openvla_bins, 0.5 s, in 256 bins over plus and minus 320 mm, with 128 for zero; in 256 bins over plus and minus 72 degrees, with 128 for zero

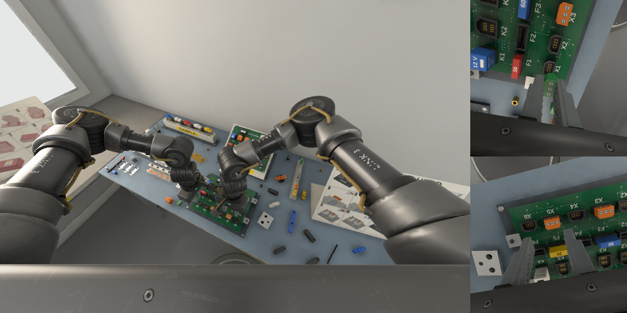R -17 223 642, -5 69 73, -91 -34 26, 39. L -169 179 685, 0 62 79, -42 71 -56, 14. Base. Head 0 52. Camera 738, 0 -62 -79

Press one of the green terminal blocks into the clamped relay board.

172 109 136 131 129 126 103 128 130 130 128 128 128 0 128 128 128 128 128
